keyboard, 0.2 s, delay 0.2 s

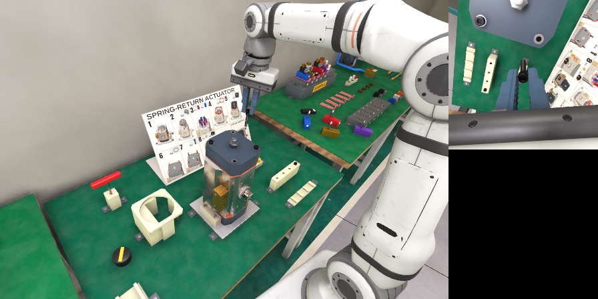R 98 348 592, 0 100 0, -91 0 42, 12. Base. Camera 1451, 5 65 76, 100 -8 0

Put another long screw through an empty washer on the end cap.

> a7 f3 s3 q1 x4
